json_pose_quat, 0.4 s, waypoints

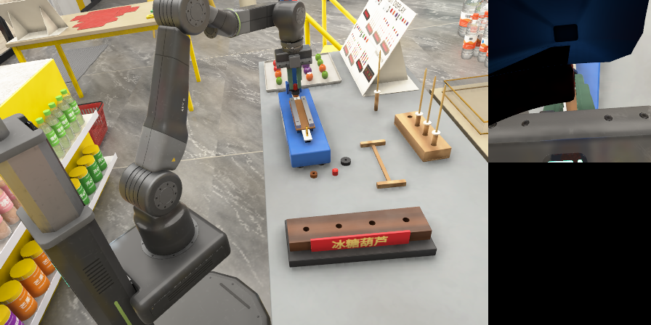R 647 3 112, 0 0 -100, 72 -69 0, 15. Base. Camera -206 -726 664, 50 63 -60, 70 -70 -15
{"arm": {"position": [0.647, 0.003, 0.112], "rotation": [0.001, -0.920, -0.392, 0.002], "gripper": 0.015}, "base": [0.000, 0.000, 0.000]}

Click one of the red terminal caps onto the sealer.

{"arm": {"position": [0.646, 0.002, 0.099], "rotation": [0.000, -0.920, -0.392, 0.001], "gripper": 0.000}}
